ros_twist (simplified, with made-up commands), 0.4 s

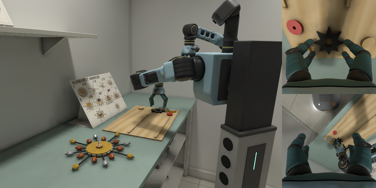R 323 39 334, 0 0 -100, 0 100 0, 112, tips 19 -66 131, 19 66 131, -19 66 131, -19 -66 131. L 516 134 58, 0 0 -100, 67 74 0, 74, tips 19 45 131, 19 -46 132, -19 -46 131, -19 45 131. Base. Camera -693 732 464, 91 -35 -24, -36 -93 1

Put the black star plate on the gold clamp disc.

right_twist: {linear: {x: 0.000, y: 0.000, z: 0.000}, angular: {x: 0.00, y: 0.00, z: 0.00}}
right_gripper: {position: 0.112}
right_thumb: {thumb_x: 0.000, thumb_y: 0.000, thumb_z: 0.000}
right_index: {index_x: 0.000, index_y: 0.000, index_z: 0.000}
right_middle: {middle_x: 0.000, middle_y: 0.000, middle_z: 0.000}
right_ring: {ring_x: 0.000, ring_y: 0.000, ring_z: 0.000}
left_twist: {linear: {x: -0.001, y: 0.000, z: -0.009}, angular: {x: 0.00, y: 0.00, z: 0.00}}
left_gripper: {position: 0.072}
left_thumb: {thumb_x: 0.000, thumb_y: 0.008, thumb_z: 0.000}
left_index: {index_x: 0.000, index_y: -0.009, index_z: -0.002}
left_middle: {middle_x: 0.000, middle_y: -0.009, middle_z: -0.002}
left_ring: {ring_x: 0.000, ring_y: 0.011, ring_z: 0.000}
cmd_vel: {linear: {x: 0.000, y: 0.000}, angular: {z: 0.000}}
